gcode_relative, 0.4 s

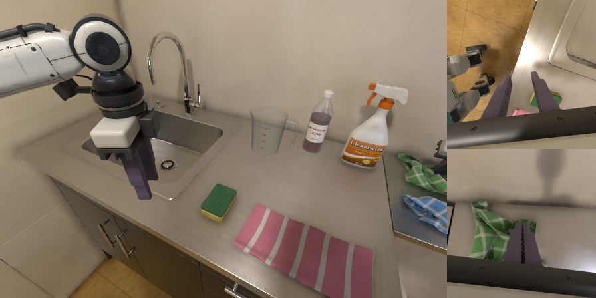R 635 -683 933, 48 -32 -82, -56 -83 0, 2. L 448 154 1068, 0 0 -100, 100 0 0, 40. Base. Head 0 37. Camera 157 0 1378, 80 0 -60, 0 -100 0

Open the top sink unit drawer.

T1 G91 G1 X-3.8 Y2.6 Z26.2 A0.0 B0.0 C0.0 S3.6
